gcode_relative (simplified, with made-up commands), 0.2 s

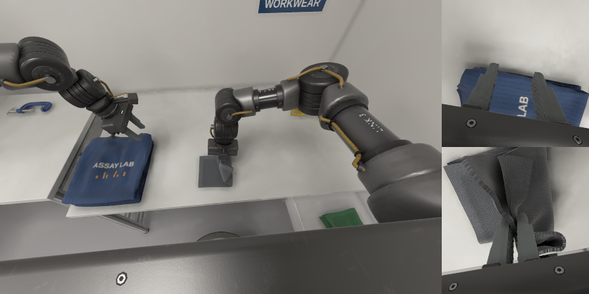R 468 -36 857, 0 7 -100, -7 -99 -7, 7. L 528 258 1002, 11 -26 -96, -99 8 -14, 41. Base. Head -5 55. Camera 122 -6 1453, 57 -5 -82, -9 -100 0

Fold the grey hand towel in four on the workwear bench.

T1 G91 G1 X0.3 Y13.6 Z-6.8 A-0.4 B0.2 C0.1 S5.1
